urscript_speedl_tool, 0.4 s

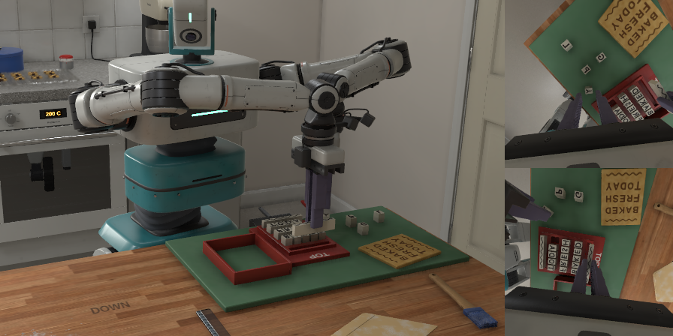R 141 589 1453, 0 100 -1, 45 -1 -89, 9. L 178 606 1619, 0 100 0, -8 0 -100, 33. Base. Camera 677, 1 31 95, 100 -2 0

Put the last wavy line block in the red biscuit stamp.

speedl(in_tool([-0.006, -0.015, 0.029, 0.00, 0.00, 0.02]), a=5) # right
rq_move(238) # right
speedl(in_tool([0.001, -0.002, 0.017, -0.01, -0.01, 0.01]), a=5) # left
rq_move(189) # left
set_base([0.000, 0.000, 0.000])
